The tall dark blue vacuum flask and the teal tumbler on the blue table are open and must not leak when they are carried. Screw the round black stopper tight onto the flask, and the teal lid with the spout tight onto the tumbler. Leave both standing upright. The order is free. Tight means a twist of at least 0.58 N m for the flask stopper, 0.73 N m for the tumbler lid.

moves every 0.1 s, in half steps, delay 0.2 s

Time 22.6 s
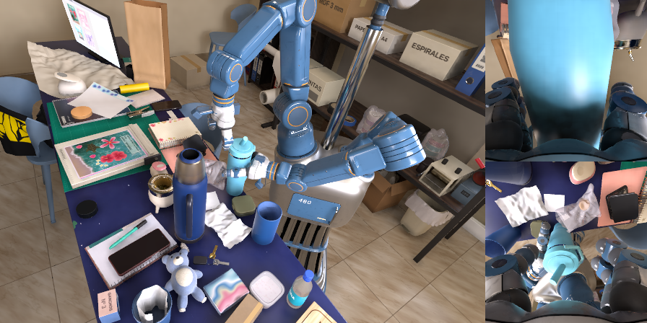C541 R494634431503600508458494590073t500452616i515548617m485548617e538553483 L512665438407511536463500407114t500572616i515430618m485429617e607601392

R400522469507416497500 L579444466e590438507
R400524469507416497500 L564432458500498500500
R400528469508416499500 L543426450500496498500
R402532470508414501500 L518424438498494498500
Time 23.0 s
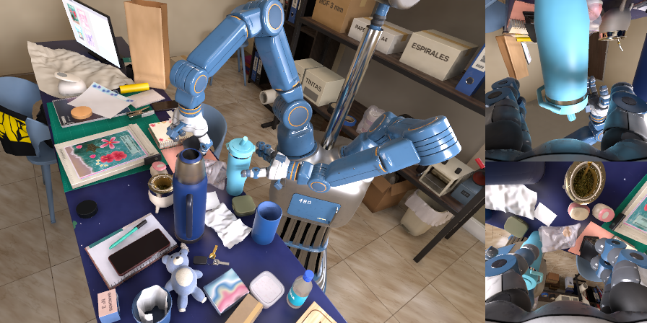C541 R472638424500599515412493547072t500452616i515547618m485547617e516562476 L528656431407511536464500407114t500572616i515430617m485429617e624590391

R404536470508414503500 L497426431498492498500
R403540472509414506500 L476436423499490496500
R404544470507414505500 L458448422499488494500
R404546468507414507500 L440460421499488496500
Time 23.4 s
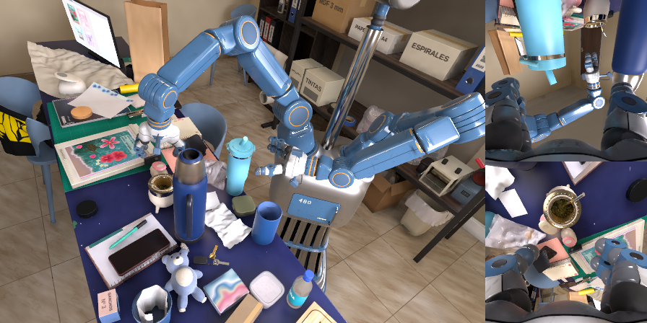C541 R450645417490598518402493484072t500452616i515547618m485547617e501574468 L533640418406513532468500405114t500572616i515430617m485429617e639578398

R404546470505414509500e458560487 L429472424499488496500
R404544470505412509500e459564493 L421480424499488496500
R403546472502412511500e460566495 L421484428499488496500
R407550473500412510500e462570498 L427488437499488496500
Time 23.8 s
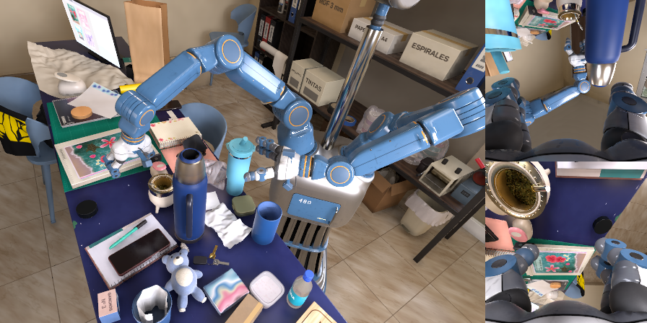C541 R429655411476596512432492427072t500452616i515547618m485547617e490587463 L521631401404517523476500403114t500572616i515430617m485429617e635577399

R417554474500416510500 L442490448499490496500
R433556479498428510500 L459494465498492498500
R452552484498442510500 L475496478
R471540491499460508500 L489496490500498500500
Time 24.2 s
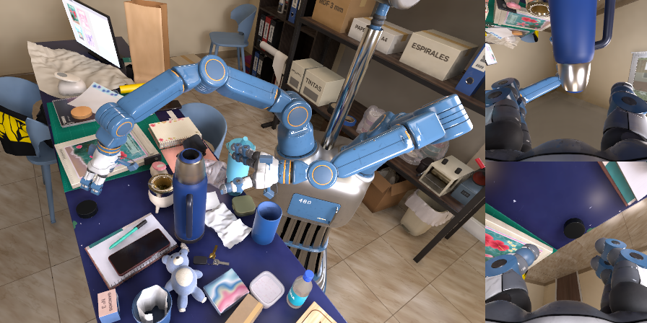C541 R409667405467594496491492401072t500452616i515547618m485547617e482604461 L505628387403521516484500401114t500572616i515430617m485429617e624582398

R485526495497476504500
R494512497498488502500 L500500502
hold
hold
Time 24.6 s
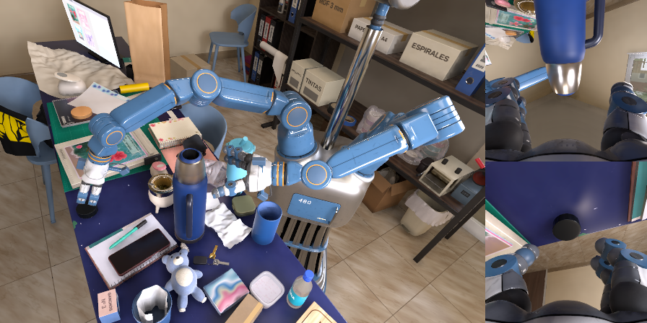C541 R402676403466593484523492403072t500452616i515547618m485547617e479614461 L502627384403521514486500401114t500572616i515430617m485429617e621583398

hold
hold
R498504500 L491502503t500499500i500501500m500502500
R496512499 L481506503t500495500i500505500m500505500
R492526497 L465510506t500495500m500505500
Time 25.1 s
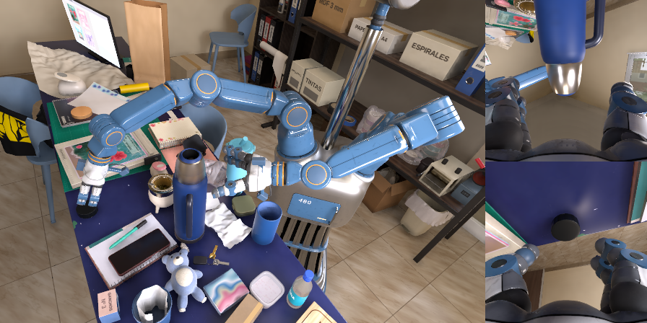C541 R402677403466593483525492404072t500452616i515547618m485547617e479614461 L502627384403521514486500401114t500572616i515430617m485429617e621583398

R489536494500500498500 L450512510t500495500i500504500m500505500
R487544494 L437516512t500498500i500501500m500501500
R485546493 L431518513t500492503i500506502m500506502
R485542493 L433516513t500498500i500501500m500501500
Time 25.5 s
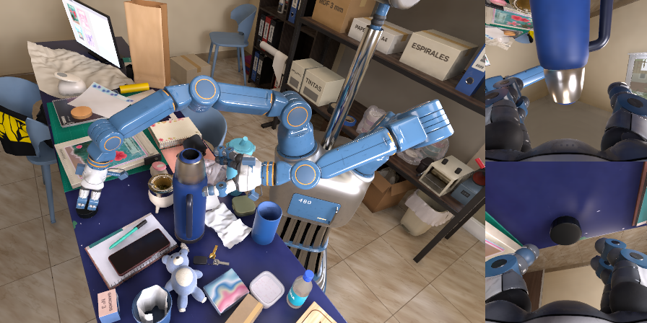C541 R400682402467593483525491404072t500452616i515547618m485547617e478619459 L494629385403521514486500401109t500567616i515435618m485435618e615587397

R487534494 L441514513t500493502i500505501m500506501
R490524496 L454510509t500489502i500508502m500509502
R494518497 L467508505t500503499i500499499m500498499
R496510499 L481504503
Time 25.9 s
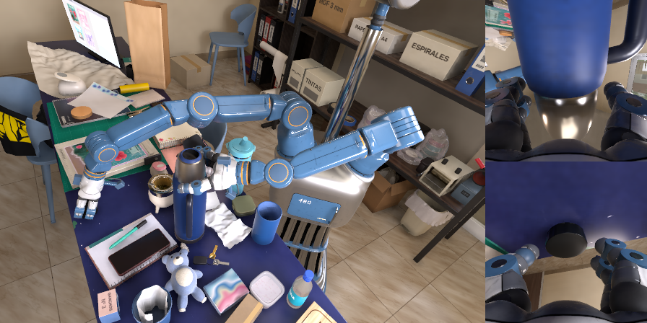C541 R397691401467593483525491404072t500452616i515547618m485547617e479630452 L480633388403521514486500401101t500562617i515438619m485438618e602594399

R498506500502500500500 L489502502
Lm500497499
hold
Rt500499500
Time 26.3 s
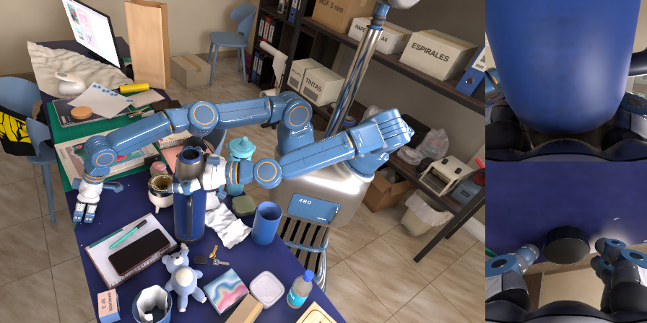C541 R396694400467593484525492403072t500452616i515547618m485547617e480634448 L475635389403521514486500401102t500563617i515438618m485438618e597596401

hold
Rt500503500i500497500m500497500 Lt500498500i500502500m500502500
Rt500505500i500495500m500495500 Lt500496500i500504500m500504500
Lm500504500
Rt500505500i500495500m500495500 Lt500496500i500504500m500504500
Rt500505500i500495500m500495500 Lt500496500i500504500m500504500
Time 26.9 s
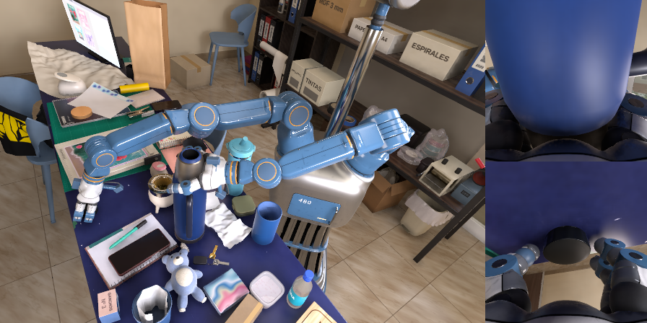C541 R396694400467593484525492403068t500454616i515545618m485545617e480635448 L475635389403521513486500401102t500563616i515439618m485439618e597597401

Rt500505500i500495500m500495500 Li500504500m500504500
Rt500505500i500495500m500495500 Lt500497500i500504500m500504500
R500498500t500505500i500495500m500495500 Lt500497500i500504500m500504500
Rt500501500i500499500m500495500 Lt500496500i500504500m500505500
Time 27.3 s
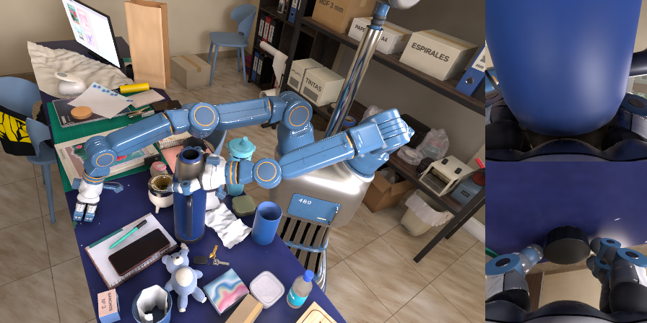C541 R396694400467593484525492403058t500459616i515540618m485540618e480635448 L475635389403521514486500401093t500559616i515443618m485443618e597597401

Rt500499500m500495500 Li500504500m500505500
Rm500495500 Lt500496500i500504500m500505500
Rt500504499i500496499m500498499 Li500504500m500505500
Rt500513497i500490498m500493498 Lt500496500i500504500m500505500
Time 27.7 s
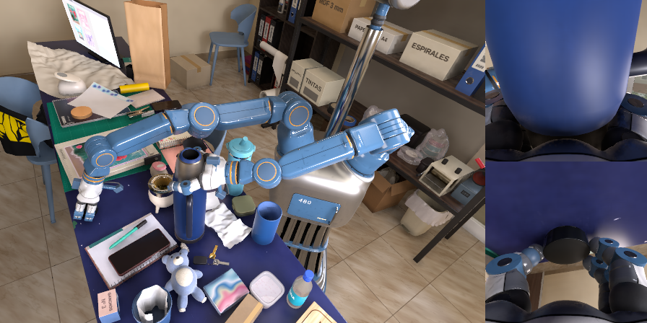C541 R396694400467593484525492403054t500460616i515538618m485534618e480635448 L475635389403521514486500401084t500555616i515448618m485448617e597597401

Rt500520494i500485496m500488496 Lt500496500i500505500m500505500
Rt500520493i500484495m500486495 Li500505500m500505500
Rt500519493i499482495m500484495 Lt500496500i500505500m500505500
Lt500496500i500505500m500505500
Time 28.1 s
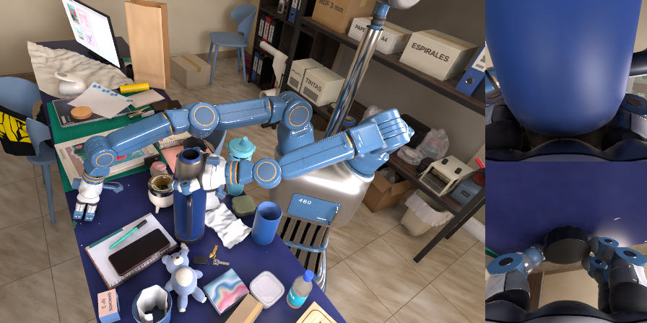C541 R396694400467593484525492403049t500464615i516537617m485533617e480635448 L475635389403521514486500401075t500551616i515452618m485454617e597597401

Ri498482494 Lt500496500i500501500m500505500
Lt500496500i500499500m500505500
Lt500495500i500499500m500505500
Lm500505500
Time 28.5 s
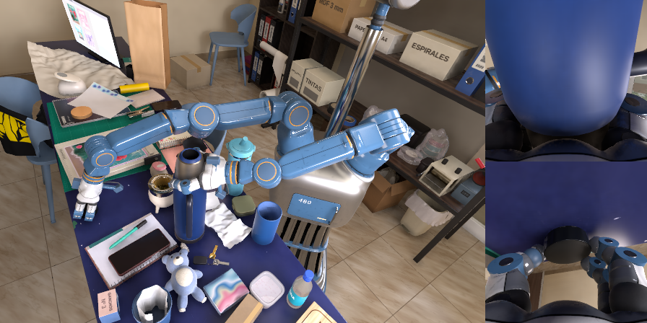C541 R396694400467593484525492403048t500464615i516537618m484532617e480634448 L475634389403521514486500401067t500547616i515455618m485459618e597597401

Lt500495500m500505500
Lt500495500m500505500
Rm502486495 Lt500495500m500505500
Lt500499500m500505500
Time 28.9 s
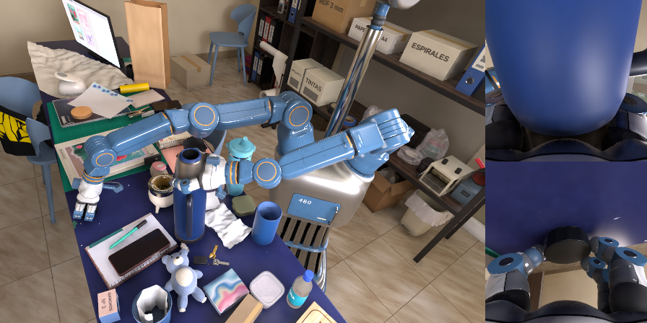C541 R396694400467593484525492403048t500464615i516537617m484532617e480634448 L475634389403521513486500401060t500542616i515454618m485464618e597597401

Lm500505500
Lm500505500
Lt500499500m500501500
Lt500491497i500506499m500505498
Ri497481494 Lt500483495i500512499m500510496
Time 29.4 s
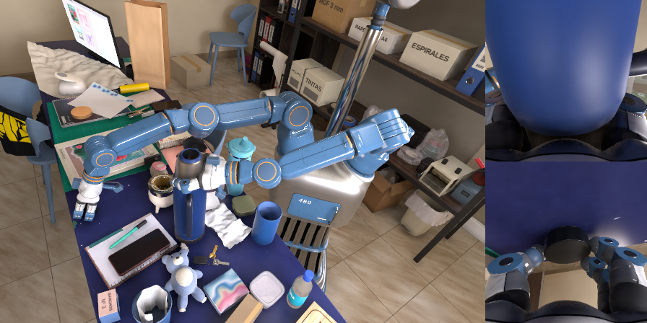C541 R396694400467593484525492403048t500464615i516537617m484532617e480634448 L475634389403521514486500401056t500541616i515454618m485469618e597597401

Lt500479492i500517497m500515493
Lt500482493m500514494
Lt500481493i500517497m500514494
Rm503486495 Lm500514495
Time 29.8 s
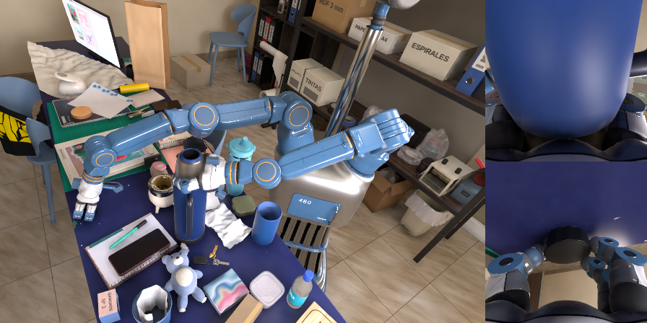C541 R396694400467593484525492403048t500464615i516537617m484532617e480634448 L474635389403521514486500401049t500536615i515456617m484472616e597597401

Lt500482494
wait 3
R502500500
R502494500i496481494m504486495
R502484500
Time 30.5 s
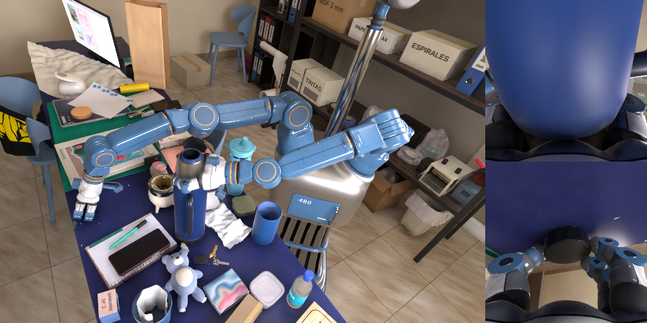C541 R396694400467593484525492403048t500464615i516537617m484532617e480634448 L474635389403521514486500401049t500536615i515456617m484473617e597597401

R508464501500498500500
R514444502500494500500i494480494m503490496
R524422500500490500500i494481494m499490496
R537408494498486498500e500420547
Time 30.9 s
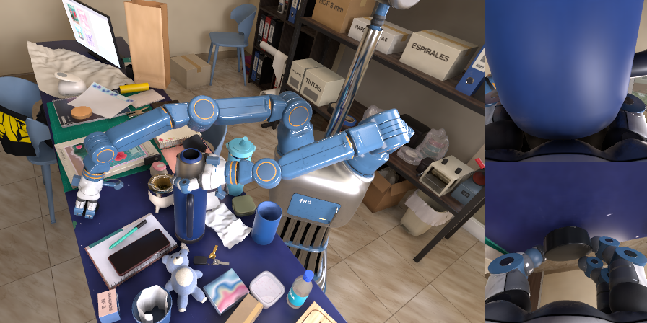C541 R397689400467593484526492404045t500465615i517538618m485528616e479630451 L474635389403521514486500401049t500536615i515456617m484473617e597597401

R548400490498482498500e505420545
R555400487500480500500t500516494m502490495e512420536
R558400481500480500500e520424526
R560400480500480498500e523434518
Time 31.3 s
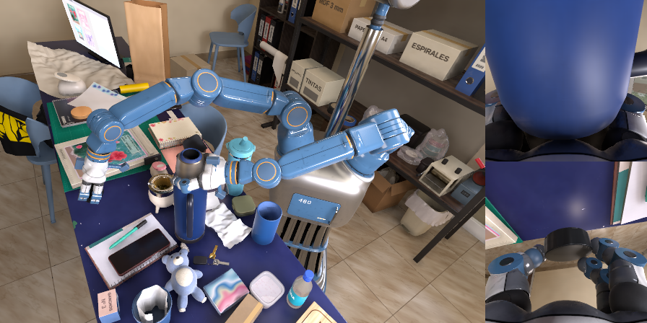C541 R406669399470593480537492407045t500465615i515538618m483527616e479613460 L474635389403521513486500401049t500536615i515456617m484473617e597597401

R558398481500480498500e524442514 Li501516497m502513495
R558400481500478500500e522448512
R558400479500478500500
R560400480500478498500
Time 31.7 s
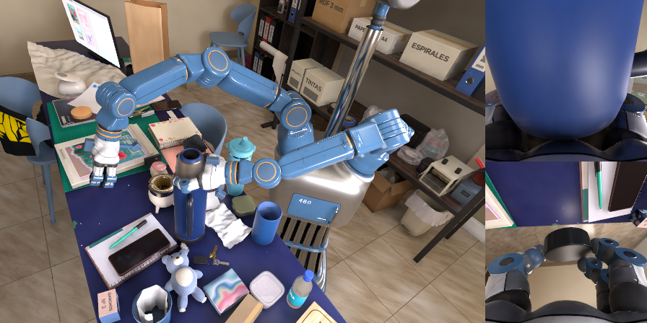C541 R419647394473593475550492414045t500465615i515538618m483527616e484597465 L474635389403521513486500401049t500536615i515456617m484473617e597597401

R562402480500478498500i496480493m504490495
R562404482500480500500
R569414487500480500500
R581426491500478498500
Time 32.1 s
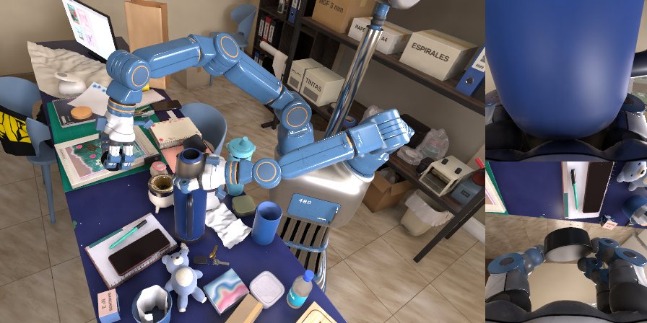C541 R432625390477593471564492424045t500465615i515538618m483527616e490587466 L474634389403521513486500401049t500536615i515456617m484473617e597597401

R592438497500480498500
R601446500500480500500e541452533
R605452503500478500500
R605456503500480498500
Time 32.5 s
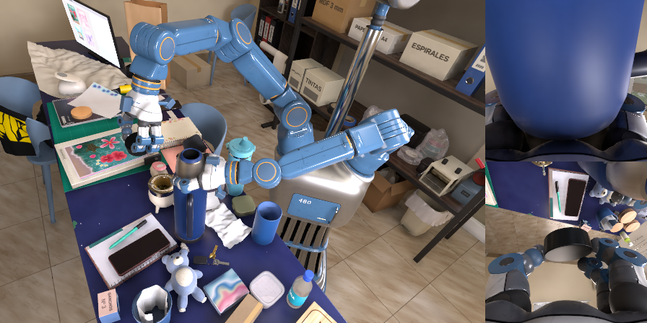C541 R450610388482593468575492434045t500465615i515538618m484527616e498577469 L474634389403521513486500401049t500536615i515456617m484473617e597597401

R595462503500482498500
R581468503500484500500
R559476502500488500500
R538484500500492498500m505490495
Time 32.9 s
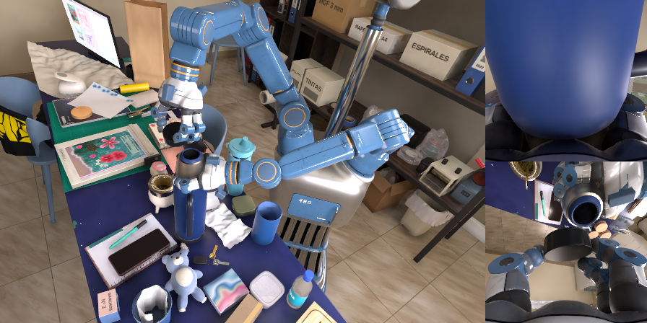C541 R472601388487593466584492446045t500465615i515538618m484527616e509566476 L474634389403521514486500401049t500536615i515456617m484473617e597597401

R516492501
hold
hold
hold
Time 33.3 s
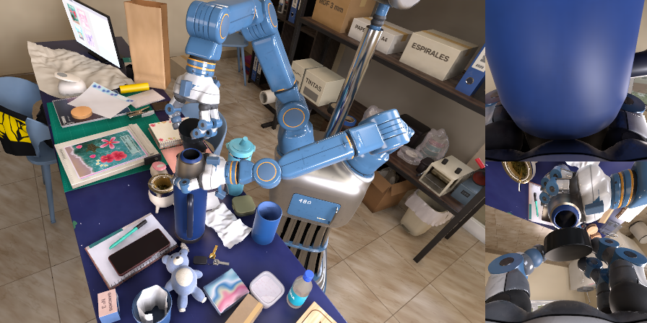C541 R479598388489593466586492450045t500465615i515538617m484528616e515563477 L474634389403521514486500401049t500536615i515457617m484473617e597597401

R502506502494500501500
R504518501486498502500
R504528501481498503500
R500538498477500504500e606458481
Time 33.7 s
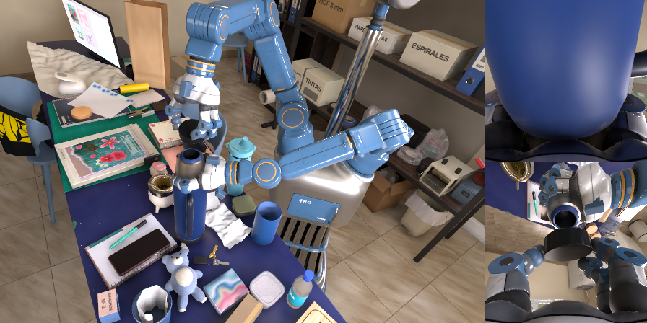C541 R479599388489592463586491451045t500465615i515538617m484528616e517562478 L474634389403521514486500401049t500536615i515457617m484473617e597597401

R496540497477502506500e580472485
R496536501479502505500e541488499
R497534504488500502500e514496502
R500530502t500516495i494480493m506490495
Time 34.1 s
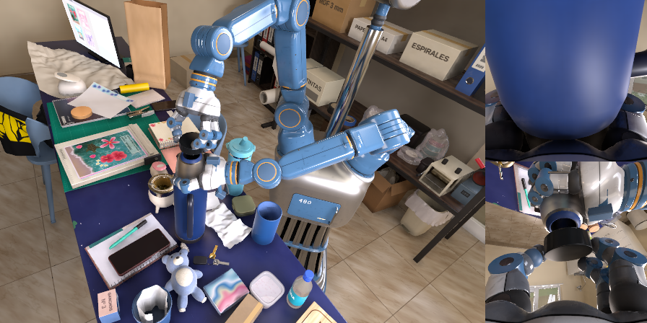C541 R479608388485584448587486453045t500465615i515538617m484528616e535554476 L475634389403521514486500401049t500536615i515457617m484473617e597597401

R500520500
R500512500
R502506502
hold
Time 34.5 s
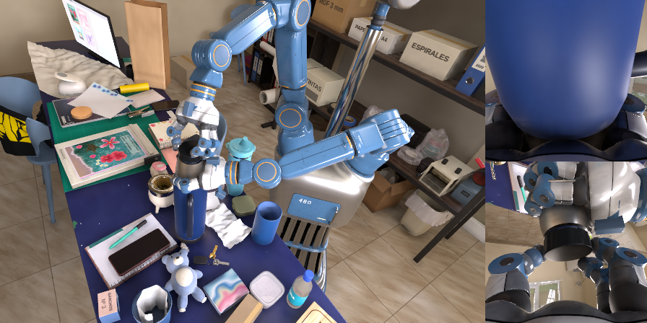C541 R479613388485582445587485453045t500465615i515538617m484528616e536554476 L475634389403521514486500401049t500536615i515457617m484473617e597597401

hold
R500504502t500508498i498490498m502495498
R500502502t500501500i500499500m500501500
Rt500499500i500501500
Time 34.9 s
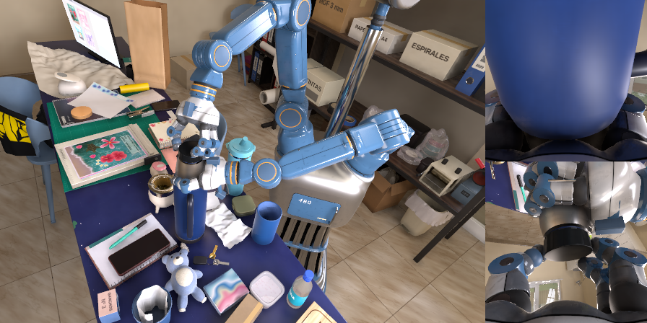C541 R479613388485582445587485453045t500465615i515538617m484528616e536554476 L475634389403521514486500401049t500536615i515457617m484473617e597597401

Rt500498500i500501500m500502500
R502500500t500498500i500501500m500503500
Rt500497500i500502500m501504500
R500500500t500490500i500508500m501516501
Rt500485500i500510500m501522500
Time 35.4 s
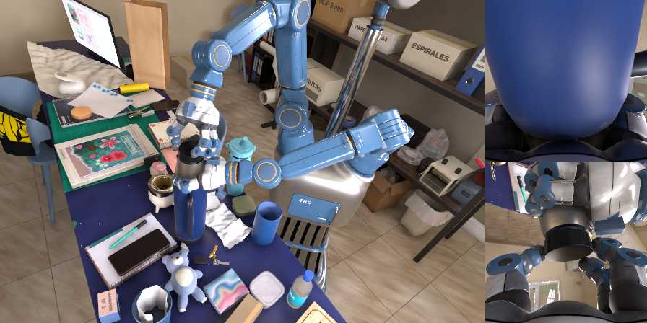C541 R479613388485582445587485453050t500462615i516541617m483529616e536554476 L475634389403521514486500401049t500536615i515457617m484473617e597597401

R500500500504492501500t500490500i500507499m501519500
R502500500510480500500t500495500i500502500m501509500
R502500500519464497500m500502500
R500500500525448498500
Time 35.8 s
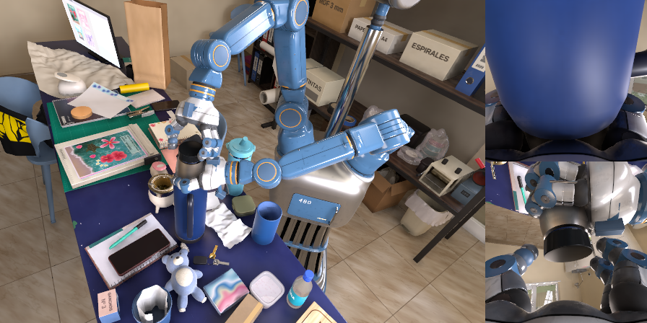C541 R479614388489584448590486459075t500451615i516549617m485549617e532555477 L475634389403521514486500401049t500536615i515457617m484473617e597597401

R496500501530440501500
R498502500534434506500
R502502498535430510500
R502502498536428516500
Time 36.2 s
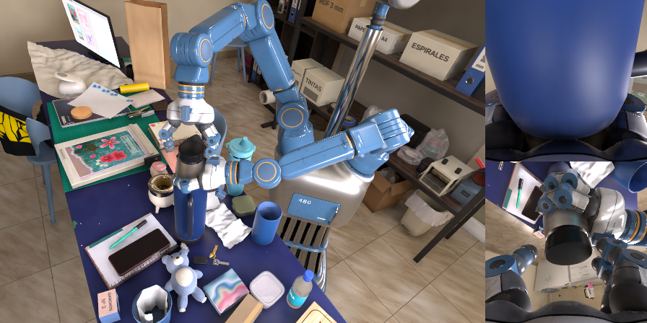C541 R479613388506593463599491493075t500451615i516548618m484548617e512564479 L475634389403521514486500401048t500536615i515457617m484473617e597597401

R504502499531430519500
R504502499527436521500
R504500501519452517500
R502498500512468512500
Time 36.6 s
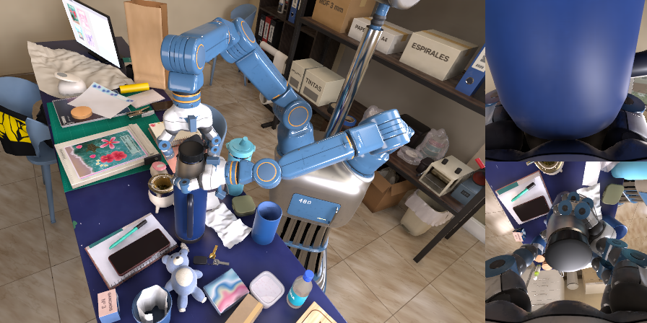C541 R479614388506599491590498543075t500451615i516548618m484548617e500575466 L475634389403521514486500401048t500536615i515457617m484473617e597597401

R500498500507484505500
hold
hold
R502500502
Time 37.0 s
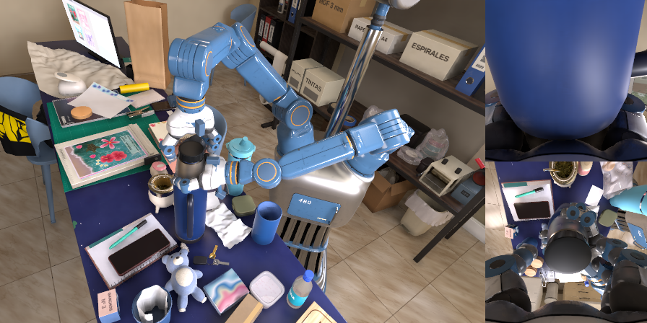C541 R479614387500600500580500560075t500451615i516548618m484548617e500577460 L475634389403521514486500401048t500536615i515457617m484473617e597597401

hold
Rt500504501i500498500m500497501
Rt500506501i500495500m500495501
Rm500495500
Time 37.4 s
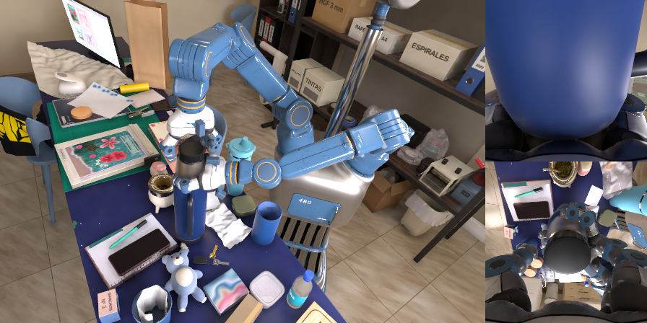C541 R479614388500600500580500560075t500451615i516548618m484548617e500577460 L475634389403521514486500401048t500536615i515457617m484473617e597597401

Rt500505500i500495500m500495500
Rt500505500i500495500m500495500
Rt500505500i500495500m500495500
Rt500505500i500495500m500495500
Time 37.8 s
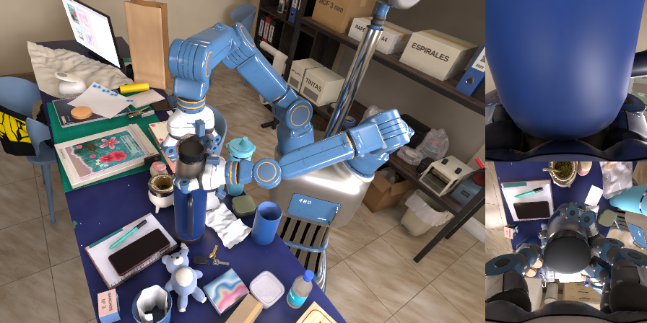C541 R479614388500600500580500560064t500457616i516543618m484543618e500577460 L475634389403521514486500401048t500536615i515457617m484473617e597597401

Rt500505500i500495500m500495500
Rt500506500i500495500m500495500 Lt500483495i500516497m503513495
Rt500501500i500494500m500495500
Rt500502499i500499499m500499499
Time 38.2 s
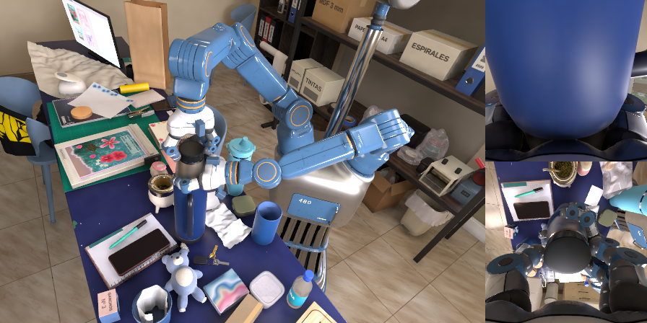C541 R479614388500600500580500560054t500462616i516538618m484538618e500577460 L475634389403521514486500401048t500536615i515457617m484473617e597597401

Rt500509497i500494498m500494498
Rt500517494i500489496m500488496
Rt500521492i500484495m501484495
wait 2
Ri499484496
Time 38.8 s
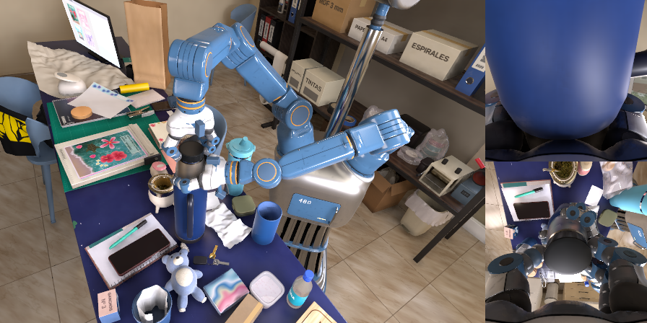C541 R479614387500600500580500560049t500464615i516536617m484536617e500577460 L475634389403521513486500401048t500536615i515457617m485473617e597597401

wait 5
R502498500498502502500
R502502502498516502500
R500504502500534500500
R500504502500554500500
R500504502500572500500
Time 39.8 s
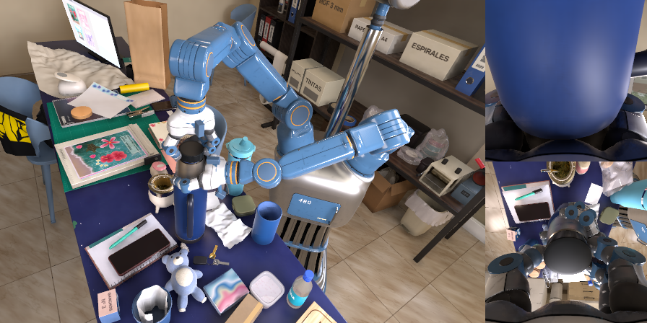C541 R479614388500600500585500553049t500464615i517535617m485536617e500576460 L475634389403521513486500401048t500536615i515457617m485473617e597597401

R500504502500588500500e506494501
R500504502500596500500i497485495
R500504502500598500500
R502504502500600502500
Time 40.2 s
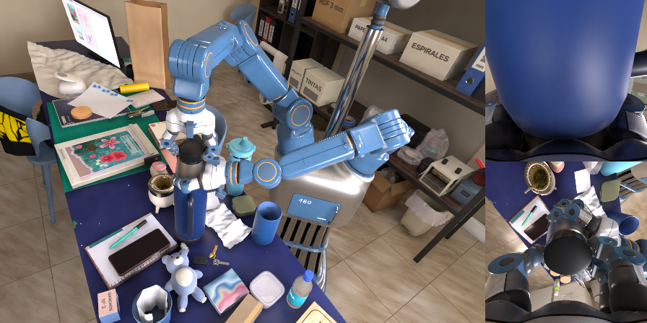C541 R479615388500600500600500490049t500464615i517535617m485536617e502575460 L475634389403520513486500401048t500536615i515457617m485473617e597597401

R502504500500600502500
R502504500500600500500
R500504500500600500500
R500502500500600500500e504496499
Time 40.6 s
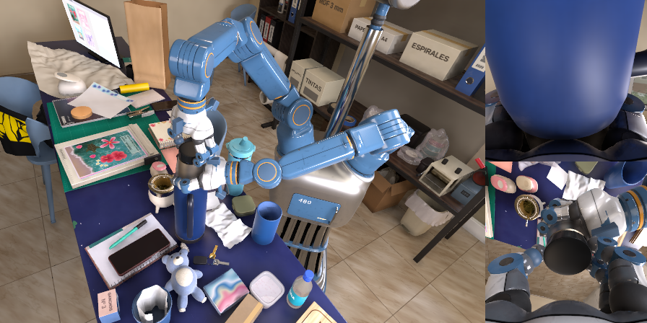C541 R479615388500600500573500432049t500464615i517535617m485536617e505572460 L475634389403520514486500401048t500536615i515457617m485473617e597597401

R502502500500600500500
R500504500500600500500
R500502498500600500500
R500502498500598500500
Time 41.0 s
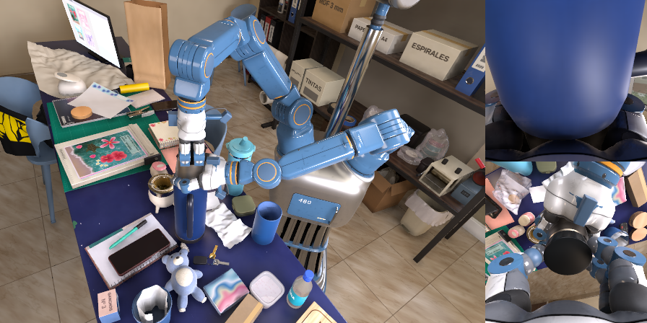C541 R480615388500600500507500400049t500464615i517535617m485536617e507571460 L475634389403521514486500401048t500536615i515457617m485473617e597597401

R500504498500598500500
R500504500500600500500
R498502498500600500500
R498502498502598500500e503502496
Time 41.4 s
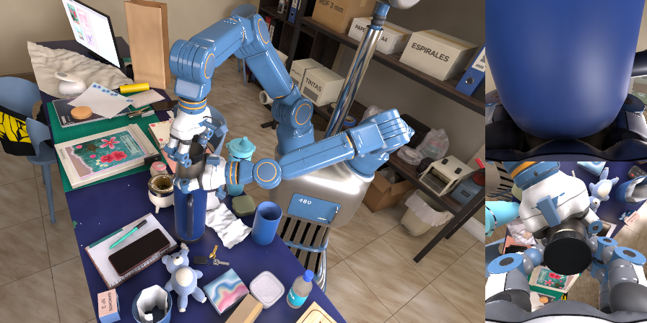C541 R480615388500600500438500422049t500464615i516535617m485536617e509569459 L475634389403521514486500401048t500536615i515457617m485473617e597597401

R498502500500598500500
R498502500500600500500
R498502500500600500500
R498502500500598500500
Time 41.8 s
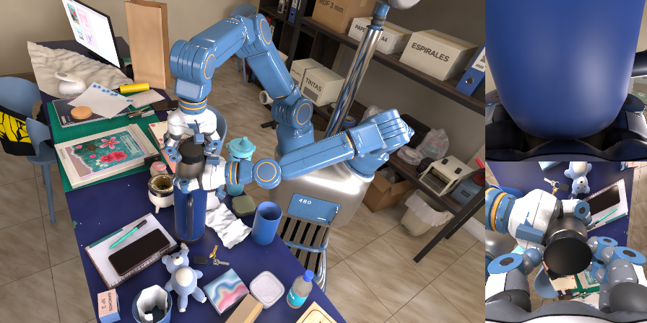C541 R480615388500600500401500485049t500464615i516535617m485536617e510569459 L475634389403521514486500401048t500536615i515457617m485473617e597597401

R498502500500598500500i496485496
R498502500500598500500
R498502500500588500500
R498502500500576500500
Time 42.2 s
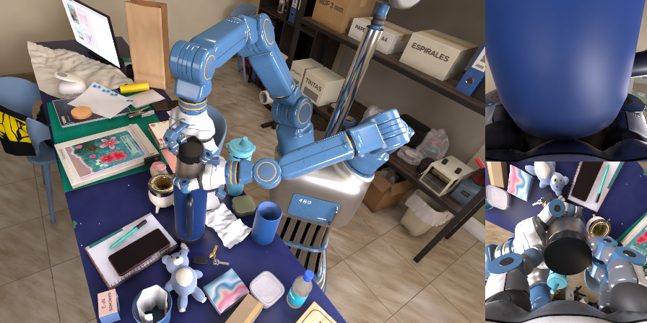C541 R480615388500600500417500556049t500464615i517535617m485536617e512568458 L475634389403521514486500401049t500536615i515457617m485473617e597597401

R496502499500562500500i492486496m497484496
R496502501500548500500 Li501515496m501512494
R496502501500538500500i488488496m495483495e494504501
R496502499500530500500
